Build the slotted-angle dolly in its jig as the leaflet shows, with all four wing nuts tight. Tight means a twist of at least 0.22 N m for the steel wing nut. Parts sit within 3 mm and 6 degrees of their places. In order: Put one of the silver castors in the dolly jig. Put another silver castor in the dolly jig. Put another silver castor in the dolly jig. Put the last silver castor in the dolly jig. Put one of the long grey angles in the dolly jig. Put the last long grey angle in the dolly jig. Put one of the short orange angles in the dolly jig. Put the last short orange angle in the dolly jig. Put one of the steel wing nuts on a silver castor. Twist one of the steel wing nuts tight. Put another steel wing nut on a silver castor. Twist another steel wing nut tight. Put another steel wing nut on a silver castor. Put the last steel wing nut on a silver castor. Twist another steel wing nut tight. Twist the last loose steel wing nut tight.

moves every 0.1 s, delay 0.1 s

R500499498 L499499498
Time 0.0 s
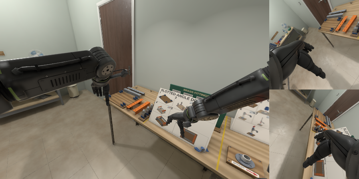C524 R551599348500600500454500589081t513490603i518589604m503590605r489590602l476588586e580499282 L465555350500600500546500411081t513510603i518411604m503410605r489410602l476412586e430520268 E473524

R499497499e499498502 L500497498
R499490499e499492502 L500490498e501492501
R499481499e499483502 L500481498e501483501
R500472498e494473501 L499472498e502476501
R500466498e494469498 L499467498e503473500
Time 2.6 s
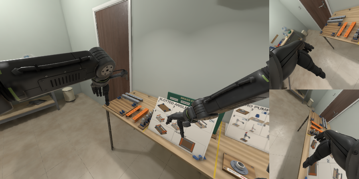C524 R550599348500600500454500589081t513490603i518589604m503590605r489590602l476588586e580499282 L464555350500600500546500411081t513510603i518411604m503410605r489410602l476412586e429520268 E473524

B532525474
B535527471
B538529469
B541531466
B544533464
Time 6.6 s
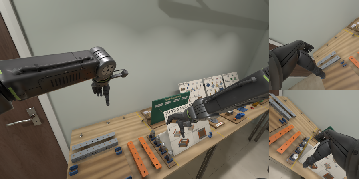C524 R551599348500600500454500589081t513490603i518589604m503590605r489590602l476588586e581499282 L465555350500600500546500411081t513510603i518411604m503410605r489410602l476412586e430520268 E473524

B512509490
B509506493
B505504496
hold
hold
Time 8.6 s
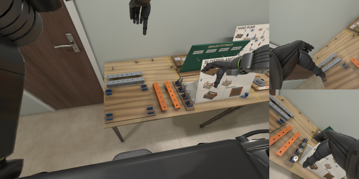C554 R587587331500600500485500599081t513490603i518589604m503590605r489590602l476588586e594488259 L506544360500600500515500401081t513510603i518411604m503410605r489410602l476412586e447509294 E491554

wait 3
Lr500506501l500501500
Li501500500m501500500r500528499l501515506
Li502500500m502500500r501552479l504541500
Lr502549457l506553479
Lr501529458l504539462
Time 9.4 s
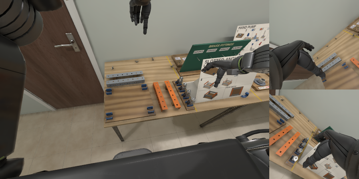C554 R587587331500600500485500599081t513490603i518589604m503590605r489590602l476588586e594487259 L506544360500600500515500401081t513510603i519411604m505410605r492450594l479440591e447509294 E491554

Lr500506475l502515466
Lr501500491l500501483
Lr500500496l500500494
Lr500499497l501500497
Rr500495501l500499500 Lr500500498l501500498
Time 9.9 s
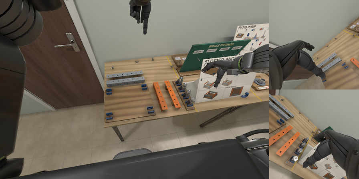C554 R587587331500600500485500599081t513490603i518589604m503590605r489590602l476588586e594487259 L506544360500600500515500401081t513511603i520411604m505410605r491467557l482467552e447509294 E491554

Ri501500500m501500500r500472498l501485506 Ll501500498
Ri502500500m502500500r501448478l504459500 Ll500500499
Rr502452460l506447479
Rr501472457l504461462
Rr501492475l502484464
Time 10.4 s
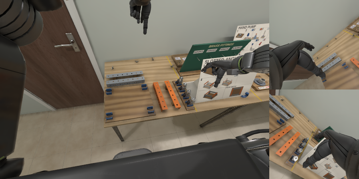C554 R587587331500600500485500599081t513490603i520589604m505590605r490536574l481539579e594487259 L506544360500600500515500401081t513511603i520411604m505410605r491467555l482467550e447509294 E491554

Rr501499492l500499482
Rr500500498l500500494
R500499498r500501497l500500498
R505499497501501500500
R513499495503504500500r500500498
R524501492505506500500
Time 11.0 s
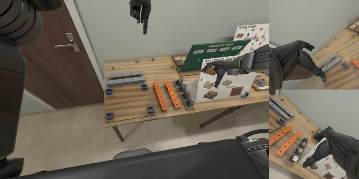C554 R587587331500600500485500599081t513489603i520589604m505590605r492534557l482532551e594488258 L506544360500600500515500401081t513511603i520411604m505410605r491467555l482467550e447509294 E491554

R532506489506509501500
R535514486506509501500
R531523486506509502500
R520534489505507503500
R506542495504504503500e543571478
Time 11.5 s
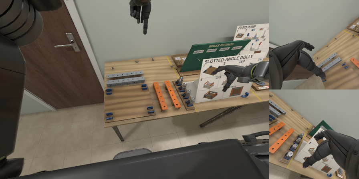C554 R600591327498600508497492600081t513489603i520589604m505590605r492534556l482532551e609499245 L506544360500600500515500401081t513511603i520411604m505410605r491467555l482467550e447509294 E491554

R489546502503500503500e538577489
R474544510503497502500e530576503
R462539517503493500500e522571515
R457531521503491498500e514561524
R457522521503490496500e508549527
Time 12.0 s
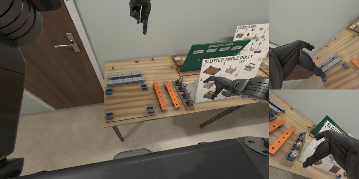C554 R596609329494599513498486599081t513489603i520589604m505590605r492534556l482532551e624530241 L506544361500600500515500401081t513511603i520411604m505410605r491467555l482467550e446509294 E491554

R463514518503491496500e503535527
R472507513503493497500e501524521
R483503508502495498500
hold
R497499500
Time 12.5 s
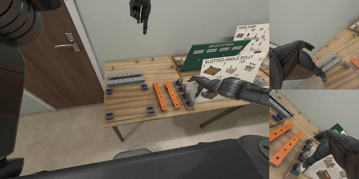C554 R582616336497599516485483597081t513489603i520589604m505590605r492534556l482532551e626545250 L506544360500600500515500401081t513511603i520411604m505410605r491467555l482467550e447509294 E491554

hold
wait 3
R498499498
hold
hold
R499499498
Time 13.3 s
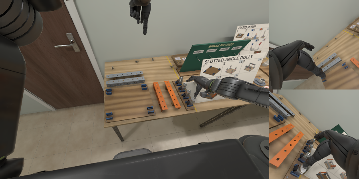C554 R581616337497599517484483597081t513489603i520589604m505590605r492534556l482532551e626546250 L506544360500600500515500401081t513511603i520411604m505410605r491467555l482467550e447509294 E491554

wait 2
R506508495t500504501i500493501m500496500
R513517491t500510501i500487501m500490500
R520527487t500511501i500486501m500488500
R524531486t500513500i500488500m500488500
R521529486t500512500i500489500m500488500
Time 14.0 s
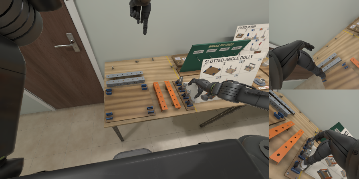C554 R585621334497599517484483597069t513498605i520577605m505581605r492534556l482532551e626545249 L506544360500600500515500401081t513511603i520411604m505410605r491467555l482467550e447509294 E491554

R516523488t500512500i500490500m500488500
R509513492t500506500i500496500m500489500
Rt500505500i500496500m500495500
Rt500504500m500497500
hold
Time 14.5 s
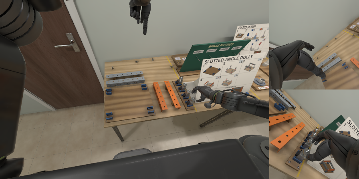C554 R592630331497599517484483597042t513511605i520566606m505565605r492534556l482532551e626546248 L506544361500600500515500401081t513511603i520411604m505410605r491467555l482467550e446509294 E491554

Rt500508499i500495499m500495499r500500499l501500499
Rt500501500i501500500m500499500l501500500
Ri500501500
hold
Rm500501500
hold
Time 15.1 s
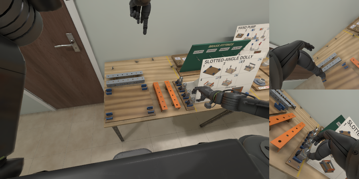C554 R592630331497599517484483597036t513515605i520564605m505563605r492534555l482532550e626546248 L506544360500600500515500401081t513511603i520411604m505410605r491467555l482467550e447509294 E491554

hold
R499509499t500499500i500501500m500501500
R499519499
R499527499501500499500
R500529500t500503500i500497500m500497500
R499527499t500509500i500491500m500491500
R499523499t500503500i500499500m500499500
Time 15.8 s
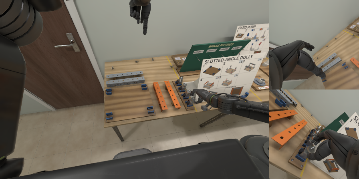C554 R592638331497598517484483597037t513515605i520564605m505564605r492534555l482532550e626550252 L506544361500600500515500401081t513511603i520411604m505410605r491467555l482467550e446509294 E491554

R499514498t500509498i500496499m500497499r500500499l500501499
Rt500499500i500496500m500497500r500500501l500501500
R499501499i500495500
Ri500501500m500496500r500500501
Rt501507499i500499499m500499499r500500499
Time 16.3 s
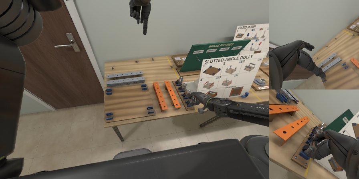C554 R592644331498598518484482597026t512519604i520557606m505558605r492534556l482533550e625552256 L506544360500600500515500401081t513511603i520411604m505410605r491467555l482467550e446509294 E491554

Rt501515497i500497499m500498499r500500497l500500498
R499493499t502520494i499492498m500495497
R499481499t501517495m500493497
R498467499t501517495i499490498m500491497r500500498l501500498
R498454499r500500498
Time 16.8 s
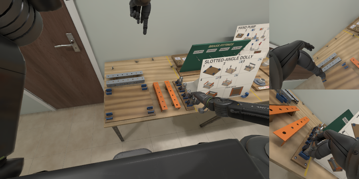C554 R591642331498598517484483597023t513523604i520558605m506558605r492534553l482533548e625551254 L506544360500600500515500401081t513511603i520411604m505410605r491467555l482467550e446509294 E491554

R489451501r500500498l501500498
R475456503500500500500r500500498l500500498
R457469506
R442484509t502517495r500500498l500500498
R433494510
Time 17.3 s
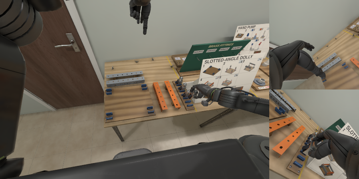C554 R585625332498598517484483597022t512522604i520557605m506557605r492533550l482534546e626546249 L506544361500600500515500401081t513511603i520411604m505410605r491467555l482467550e446509294 E491554

R430499511
R429500510r500501498l500501499
R429500510
R428500510e472528561
R428499510e464527562
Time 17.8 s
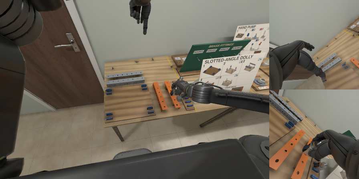C554 R556624337498599517484483597022t512522604i520557605m506557605r492534548l482534544e621557269 L506544360500600500515500401081t513511603i520411604m505410605r491467555l482467550e447509294 E491554

R429499511e458526560
R429500511t503517495r500501499l500501499e452525557
R429500510e446523553
R429500510e442521548
R429499510e440519542
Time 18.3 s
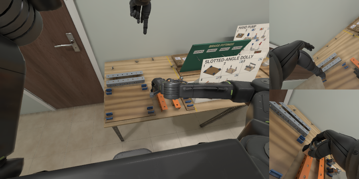C555 R526624342498599517484483597022t513522604i520557605m506557605r492535547l482535543e603568294 L506544360500600500515500401081t513511603i520411604m505410605r491467555l482467550e447509294 E491554

R429499510e437516537
R429499510e435514531
R429500510e432505529
R429500510e430493527
R429500510e427481525
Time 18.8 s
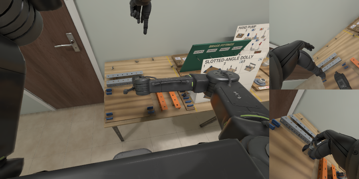C555 R497625347498599517484483597022t513522604i520557605m506557605r492535547l482535543e576574310 L507544360500600500515500401081t513511603i520411604m505410605r491467555l482467550e447509294 E491554

R429500510e427483517
R430499511e429491508
R434500510e434500500
R440503509e440504494
R451511507e448507491
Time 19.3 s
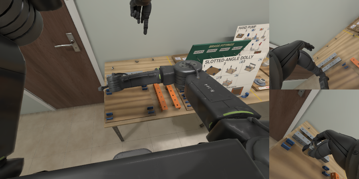C555 R467625352498599517484483597022t514522604i520557605m506557605r492535547l482535543e546570317 L507544360500600500515500401081t513511603i520411604m505410605r491467555l482467550e448509293 E491554

R463520506e460515487
R477528504e473523485
R488529502e485528485
R496524500e494525488
R501515500
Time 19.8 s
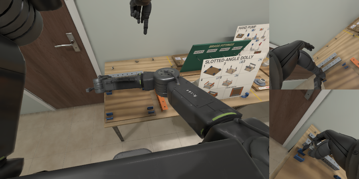C555 R451633354498599517484483597022t514522604i520557605m506557605r492535547l482535543e530576312 L507544360500600500515500401081t513511603i520411604m505410605r491467555l482467550e448509294 E491554

R502506500
hold
hold
hold
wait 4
R501499499
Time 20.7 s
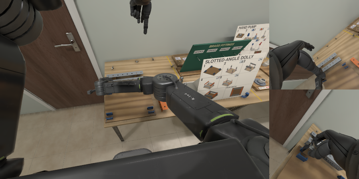C555 R451637354498598517484483597022t514522604i520557605m506557605r492535547l482535543e529580310 L507543360500600500515500401081t513511603i520411604m505410605r491467555l482467550e448508293 E491554

hold
Rt501517495m499493498r499501500
R501499499
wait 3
R501502500499500501500
R502506501498501502500
R502508500
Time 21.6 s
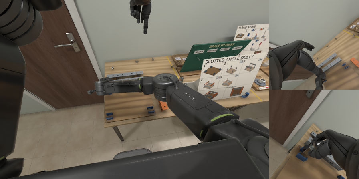C555 R452637355498599517484483597022t513522604i520557605m505557605r491536547l482535543e530580310 L507543360500600500515500401081t513511603i520411604m505410605r491467555l482467550e448508293 E491554

R502508499
R501508499
R500509499
R500509499e497511493
R500509499e498512492
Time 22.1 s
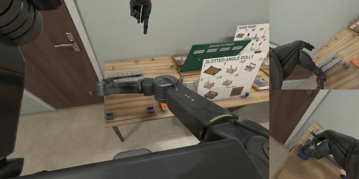C555 R452641355496599515485484598022t513522604i520557605m505557605r491536547l482535543e530582309 L507543360500600500515500401081t513511603i520411604m505410605r491467555l482467550e448508293 E491554

R501506499
R501503499
hold
hold
hold
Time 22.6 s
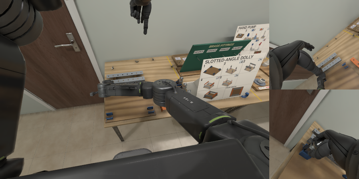C554 R452644355496599516485484598022t513522604i520557605m505557605r491536547l482535543e529585307 L507544360500600500515500401081t513511603i520411604m505410605r491467555l482467550e448509294 E491554

hold
hold
Rt500509498i499495499m500496499
Rt500499500i500499500m500499500
Ri500501500m500501500
Rt500499500i500502500m500502500
Rt500499500i500503500m500503500
Rt500498500
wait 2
R500493499t500495500i500504500m500504500r500498502l500500502
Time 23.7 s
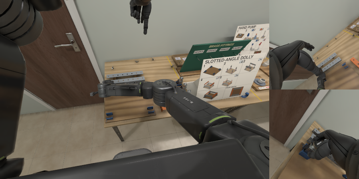C555 R452644355496599515485484598030t513519604i520561606m505561606r491536547l482535543e529586307 L507544360500600500515500401081t513511603i520411604m505410605r491467555l482467550e448509294 E491554

R500482499r500498505l501498504
R500469499r500499504l501498505
R501460499r500500503l500499503
R509458498t500501500i500499500m500499500r500500502
R521463498500500499500t500501500l500500501e525484513
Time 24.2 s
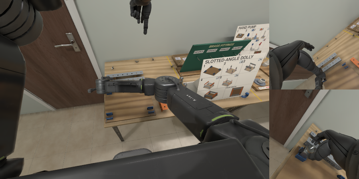C555 R452634355496599516485484598038t513514604i520564606m506565606r491534552l482534547e531583309 L507544360500600500515500401081t513511603i520411604m505410605r491467555l482467550e448509294 E491554

R537474497r500500502e538482515
R552487496500500498500l500500501e549475517
R563496495500500497500r500500502l500500501e555467516
R569501494500501497500e556460513
R570502494500501496500r500500502e555463507
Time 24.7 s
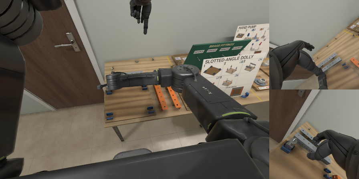C555 R470626354498599517485483597036t513515604i520563606m505563606r491534554l481534549e547574316 L507544360500600500515500401081t513511603i520411604m505410605r491467555l482467550e447509293 E491554

R570503494l501500501e556472500
R570503494499501496500
R570503494
R570503494500501496500l500499500
R569503494e558492477
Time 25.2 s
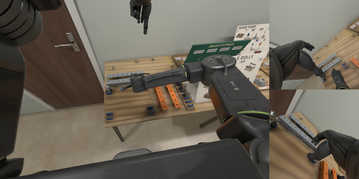C555 R500627352502599517485483597036t513515604i520563606m505563606r491534556l482534550e572563315 L507543360500600500515500401081t513511603i520411604m505410605r491467555l482467550e447508294 E491554

R569503493500500497500l500499500e556489473
R569502494500500497500e554488469
R568502494500500496500e553492464
R568502494
R568502494501501497500
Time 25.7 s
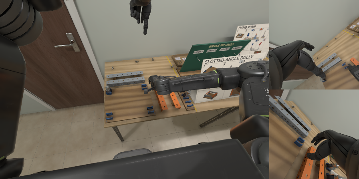C555 R529628350506598518484483597036t513515604i520563606m505563606r491534556l482533550e596559303 L507544360500600500515500401081t513511603i520411604m505410605r491467555l482467550e447508294 E491554

R568502494501501497500
R568502494501501497500
R567502494501501497500
R567501494501501497500
R567501494500501497500
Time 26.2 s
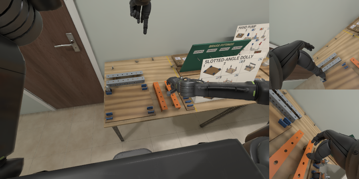C554 R558629348510598519485483597036t513515604i520563606m505563606r491534556l482533550e615556283 L506543360500600500515500401081t513511603i520411604m505410605r491467555l482467550e447509294 E491554

R565501494500500497500
R559501494500500497500
R548501496
R534500497501501498500
R522500498
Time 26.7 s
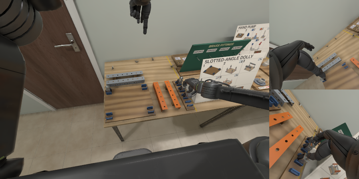C554 R584630346513597519484483597036t513515604i520563606m505563606r491534556l482533550e623553265 L506543360500600500515500401081t513511603i520411604m505410605r491467555l482467550e447509294 E491554

R515500498
R510500498
hold
hold
hold
